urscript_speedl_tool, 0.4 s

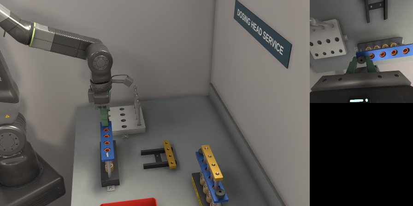R -181 682 1038, 0 100 0, 7 0 -100, 27. Camera 809, -1 51 86, 100 2 0

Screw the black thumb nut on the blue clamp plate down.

speedl(in_tool([0.001, 0.000, 0.001, 0.00, 0.00, 0.31]), a=5)
rq_move(254)
